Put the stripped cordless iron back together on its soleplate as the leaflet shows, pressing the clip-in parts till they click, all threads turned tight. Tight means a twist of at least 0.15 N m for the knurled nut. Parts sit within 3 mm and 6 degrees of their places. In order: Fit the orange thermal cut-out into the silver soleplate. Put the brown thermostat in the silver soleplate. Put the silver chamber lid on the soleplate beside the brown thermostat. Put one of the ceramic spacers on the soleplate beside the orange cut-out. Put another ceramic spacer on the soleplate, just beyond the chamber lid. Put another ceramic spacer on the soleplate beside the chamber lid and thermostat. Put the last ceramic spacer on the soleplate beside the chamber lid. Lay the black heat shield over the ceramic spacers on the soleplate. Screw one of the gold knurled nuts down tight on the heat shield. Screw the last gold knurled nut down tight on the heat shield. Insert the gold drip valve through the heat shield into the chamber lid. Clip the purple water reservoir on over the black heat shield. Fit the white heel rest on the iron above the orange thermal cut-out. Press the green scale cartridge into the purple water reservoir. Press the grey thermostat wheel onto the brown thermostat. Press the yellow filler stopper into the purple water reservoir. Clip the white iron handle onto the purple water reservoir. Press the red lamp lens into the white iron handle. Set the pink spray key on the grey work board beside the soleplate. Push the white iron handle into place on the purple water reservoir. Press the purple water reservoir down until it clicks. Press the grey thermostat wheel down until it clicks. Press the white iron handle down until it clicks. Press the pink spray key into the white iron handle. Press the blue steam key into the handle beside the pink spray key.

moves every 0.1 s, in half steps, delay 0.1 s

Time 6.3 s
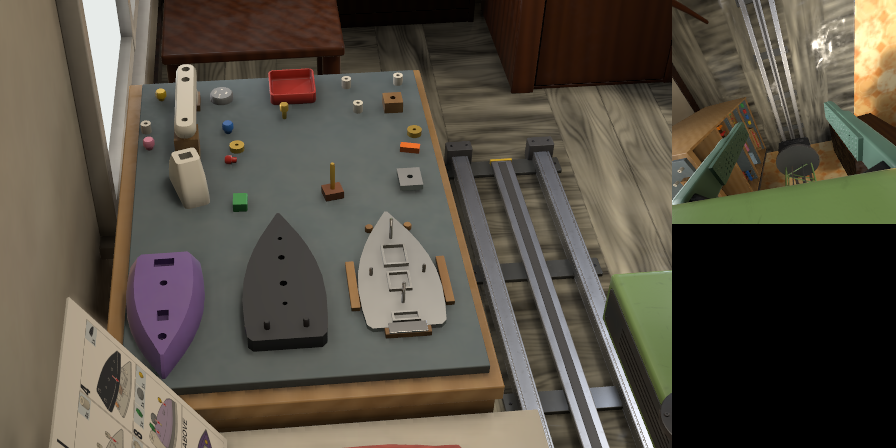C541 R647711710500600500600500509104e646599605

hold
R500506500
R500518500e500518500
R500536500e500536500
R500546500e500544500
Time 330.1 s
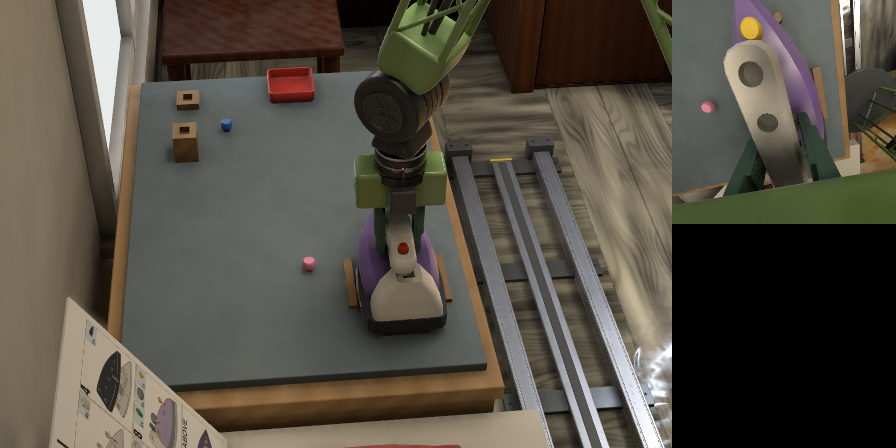C541 R520750521501600500600499504035e561582494

R500514500
R500518500
R500524500
R500524500
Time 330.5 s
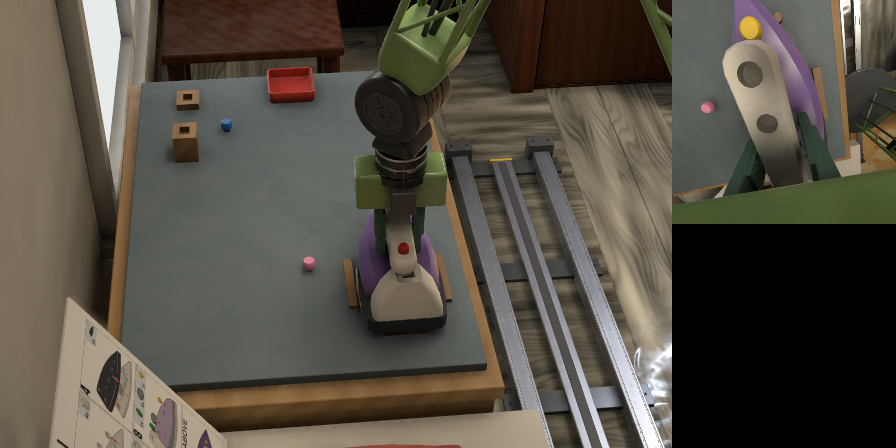C541 R520750521501600500600499504035e560582494

hold
R500512500
R500502500
R500500500
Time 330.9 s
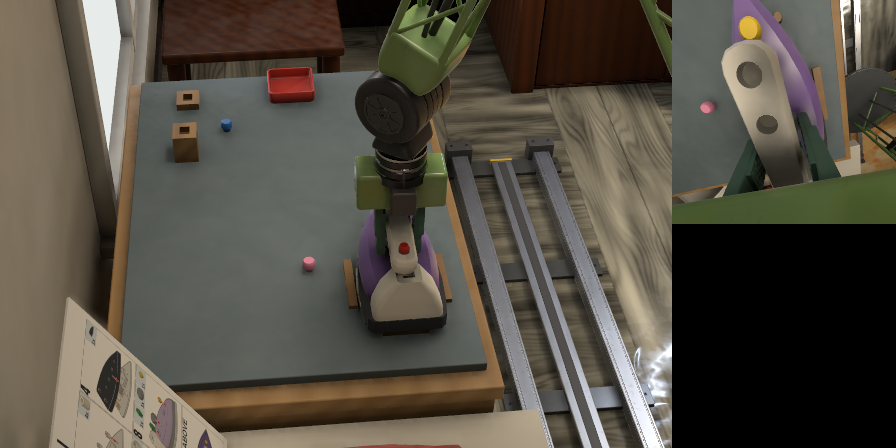C541 R520750521501600500600499504035e561582494

hold
hold
R500500500500500500511
hold
hold
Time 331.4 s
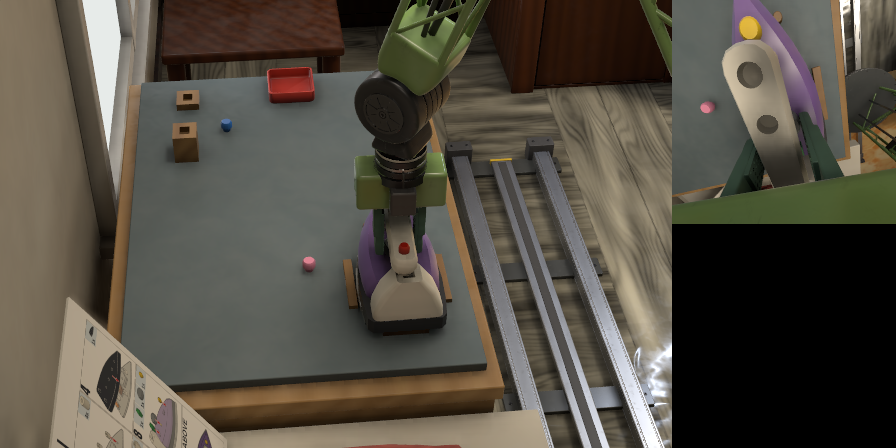C541 R520750521501600500600499504047e561582494

hold
R498494501
R498482501498500501500
R499474503496500502500
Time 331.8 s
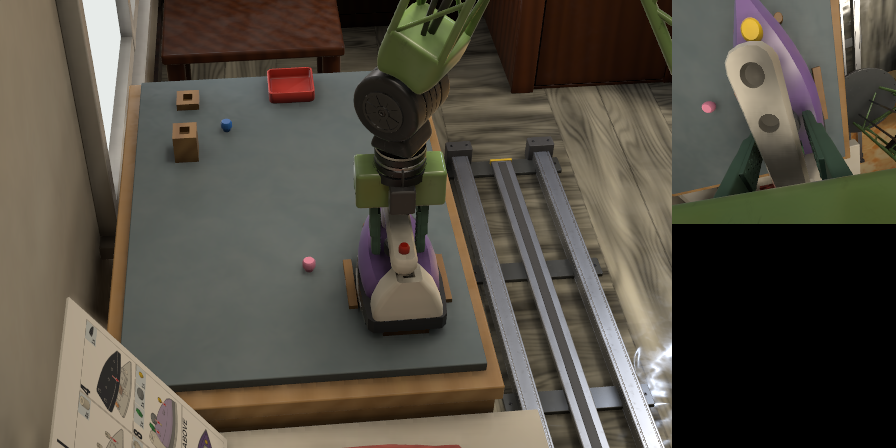C541 R520748521501600499600499505047e562581494

R499472507496500502500
R497476514496500502500
R497478523496500500500
R498482525496500500500
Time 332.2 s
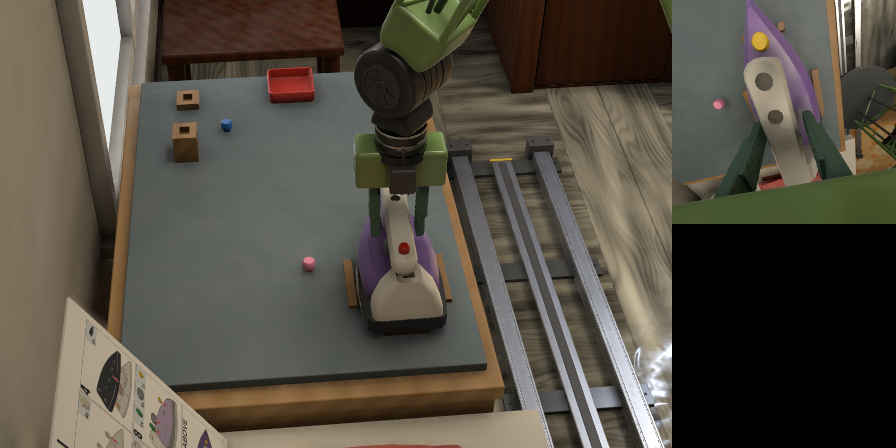C541 R519743524500600496600500504047e567579494

R497486523
R498488516
R501496506
R501500502
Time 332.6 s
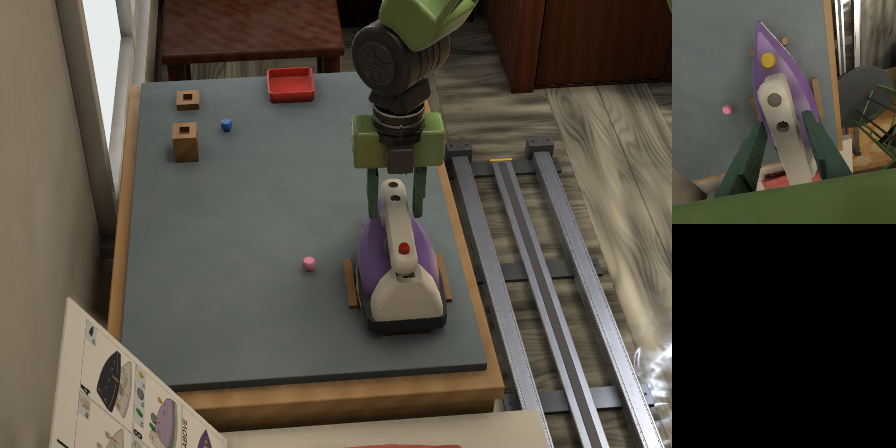C541 R519740527500600495600500504047e568578495

hold
hold
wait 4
R500506500498500501500
R500510500
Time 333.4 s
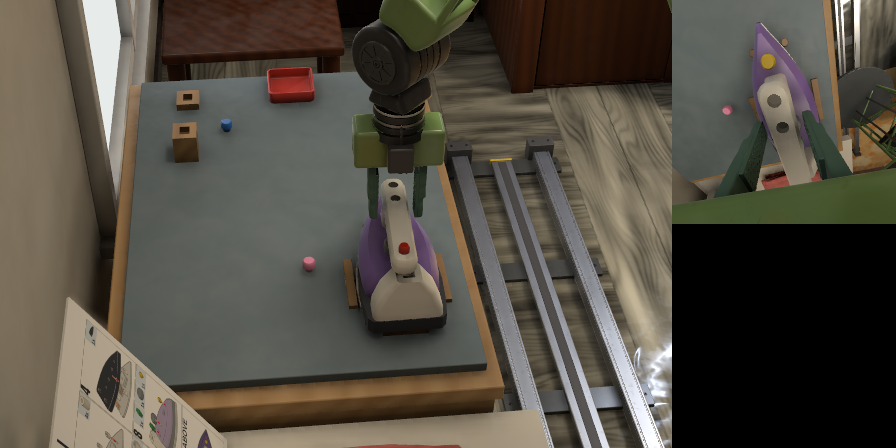C541 R519741527500600495600501505047e568579495

R498508501
hold
R500500500500500500475
hold
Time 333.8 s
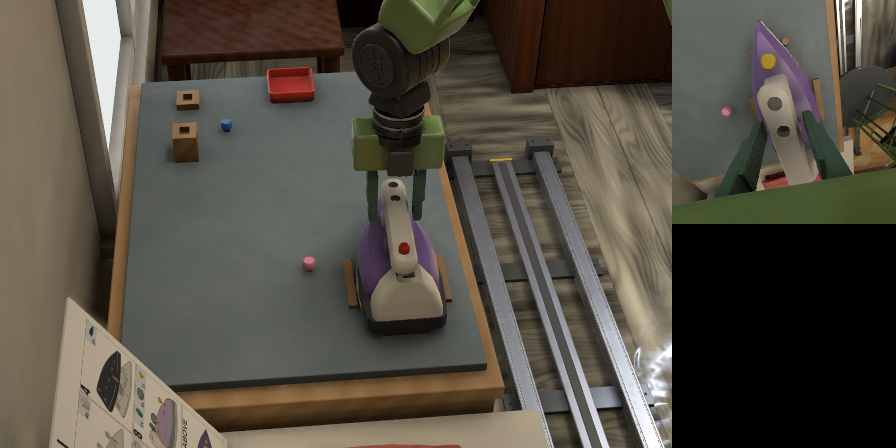C541 R519742527500600495600501505047e567579496

hold
hold
hold
hold
